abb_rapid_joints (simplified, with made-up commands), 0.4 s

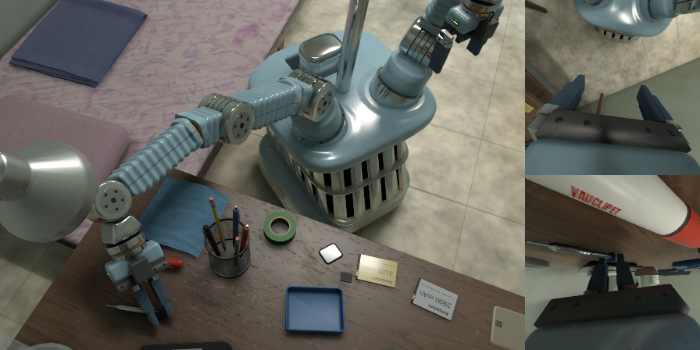R joints 67 35 8 29 32 77 -76, 445 -774 22, 77 0 -64, -9 99 -11, 19. L joints -66 19 -15 66 -8 111 50, 312 -26 176, 0 0 -100, 0 100 0, 94. Torso joints 233. Camera 754 -735 878, -47 26 -84, 50 87 0
T_ROB_R: MoveAbsJ [67.1,35.2,7.9,28.5,31.9,76.8,-75.8], v10, fine, tool0;
T_ROB_R: g_MoveTo 18.6;
T_ROB_L: MoveAbsJ [-66.5,18.9,-14.5,66.1,-8.0,111.3,50.2], v10, fine, tool0;
T_ROB_L: g_MoveTo 94.0;
Set_torso [233.2];

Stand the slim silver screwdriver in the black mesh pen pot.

T_ROB_R: MoveAbsJ [67.0,35.3,7.9,28.2,31.8,77.0,-75.6], v10, fine, tool0;
T_ROB_R: g_MoveTo 12.6;
